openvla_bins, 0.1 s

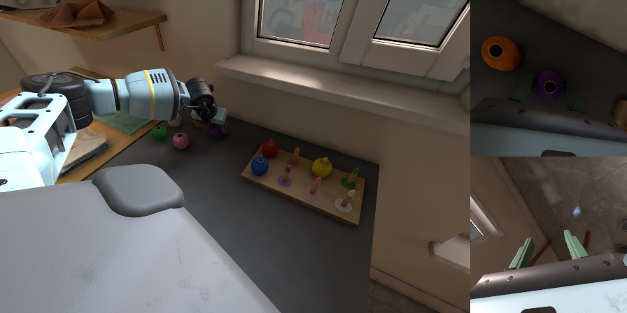R 393 585 280, 34 37 86, -64 77 -7, 60. L -69 -103 778, 16 34 93, 94 24 -25, 56. Base. Head 46 46. Camera 1264, 0 -70 -72

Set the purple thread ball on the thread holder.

128 128 128 128 128 128 140 128 128 128 128 128 128 125 128 128 128 128 128
